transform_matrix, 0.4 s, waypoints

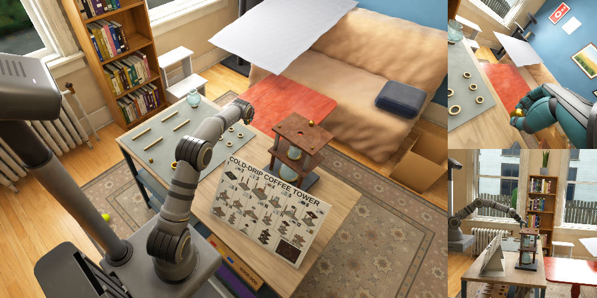R 658 209 258, 11 4 -99, 95 30 12, 12, tips 13 26 104, 18 52 105, 3 49 106. Base. Camera -35 -325 1063, 47 46 -75, 69 -72 -1
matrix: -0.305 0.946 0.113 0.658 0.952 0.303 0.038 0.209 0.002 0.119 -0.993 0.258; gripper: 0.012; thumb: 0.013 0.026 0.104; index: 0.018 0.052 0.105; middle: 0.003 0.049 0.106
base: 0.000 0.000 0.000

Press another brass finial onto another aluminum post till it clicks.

matrix: -0.307 0.945 0.113 0.656 0.952 0.305 0.032 0.213 -0.005 0.117 -0.993 0.259; gripper: 0.000; thumb: 0.013 0.037 0.101; index: 0.017 0.045 0.103; middle: 0.004 0.045 0.104
base: 0.002 -0.021 0.000
